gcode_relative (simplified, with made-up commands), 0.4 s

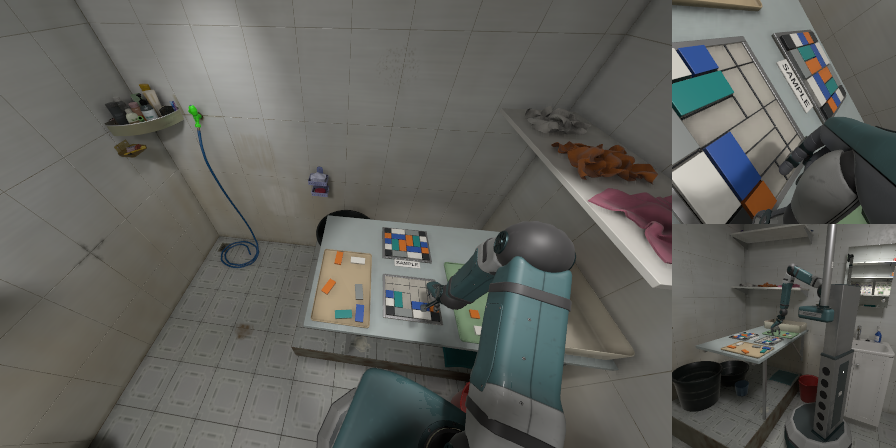R 520 61 915, -5 -27 -96, 86 47 -18, 28, tips 15 18 125, 15 77 125, 7 44 74. Base. Camera 8 213 1790, 58 34 -74, 50 -86 0

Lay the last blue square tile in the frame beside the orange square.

G91 G1 X30.2 Y-76.7 Z4.7 A-2.1 B-5.4 C-4.9 S27.8
